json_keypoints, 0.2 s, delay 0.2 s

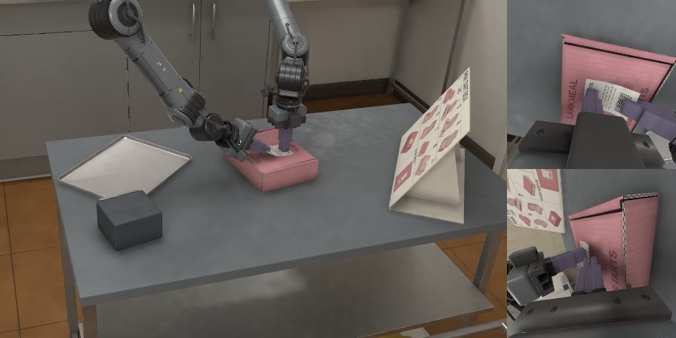R 388 -63 80, 44 75 -50, -25 -43 -87, 0. L 422 -5 72, 0 0 -100, -52 -85 0, 0. Base. Camera 1102 -1575 1006, -38 77 -51, 88 47 6
{"right": {"points": [335.7, -152.1, 139.9, 390.9, -58.2, 88.6, 385.8, -66.9, 71.0]}, "left": {"points": [422.4, -5.3, 192.3, 417.1, -13.7, 72.3, 427.5, 3.4, 72.3]}, "base": [0.0, 0.0, 0.000]}

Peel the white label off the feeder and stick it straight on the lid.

{"right": {"points": [335.5, -152.0, 141.8, 392.5, -55.4, 96.2, 384.1, -69.8, 67.3]}, "left": {"points": [422.1, -5.1, 188.8, 417.0, -13.8, 68.8, 427.5, 3.6, 68.8]}, "base": [0.2, 0.1, 0.000]}
